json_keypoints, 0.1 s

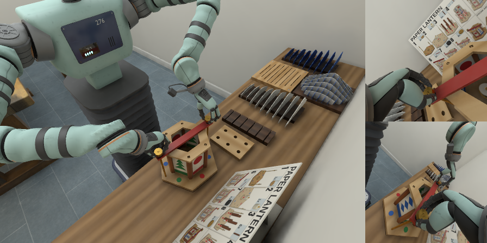R 479 -86 200, 0 2 -100, 7 100 2, 19, tips 12 22 104, 20 54 105, 5 53 105. L 501 129 201, 0 1 -100, -99 -15 0, 16, tips 17 -28 104, 21 -55 105, 4 -58 105. Base. Camera 785 -233 689, -51 44 -74, 70 71 -7
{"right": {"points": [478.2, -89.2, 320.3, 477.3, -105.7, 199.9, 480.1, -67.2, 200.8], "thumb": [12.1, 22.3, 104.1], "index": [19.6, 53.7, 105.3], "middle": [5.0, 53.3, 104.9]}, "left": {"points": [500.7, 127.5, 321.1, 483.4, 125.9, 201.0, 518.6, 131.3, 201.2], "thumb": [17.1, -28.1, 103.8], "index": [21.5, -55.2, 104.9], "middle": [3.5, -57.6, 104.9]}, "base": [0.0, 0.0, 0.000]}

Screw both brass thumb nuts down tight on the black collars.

{"right": {"points": [478.1, -88.9, 320.6, 477.9, -98.3, 200.4, 479.8, -74.5, 200.9], "thumb": [16.9, 52.3, 91.4], "index": [17.3, 37.3, 99.1], "middle": [4.5, 39.3, 98.5]}, "left": {"points": [500.6, 129.6, 321.7, 490.6, 129.5, 201.6, 511.2, 131.0, 201.7], "thumb": [9.6, -55.8, 90.0], "index": [18.3, -40.3, 99.5], "middle": [4.6, -44.8, 99.8]}, "base": [0.0, 0.1, 0.000]}
